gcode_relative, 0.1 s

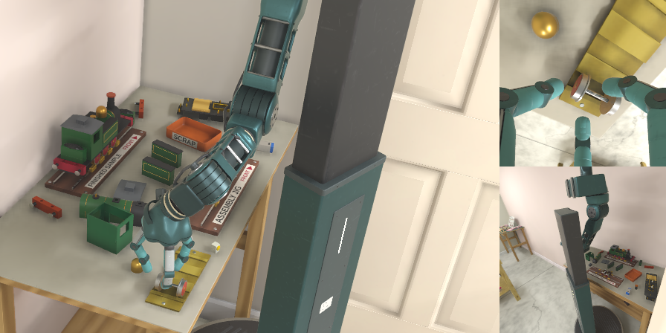R -40 425 54, 0 0 -100, -90 -44 0, 48, tips 0 -32 152, 28 16 152, -29 16 152. Base. Camera -850 1216 1013, 53 -67 -52, -73 -68 12

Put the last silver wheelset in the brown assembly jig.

G91 G1 X0.1 Y0.3 Z-4.6 A0.0 B0.0 C0.0 S40.9
M100 (thumb) 0.0 1.9 0.0
M100 (index) -2.2 -1.3 0.0
M100 (middle) 1.6 -0.9 0.0
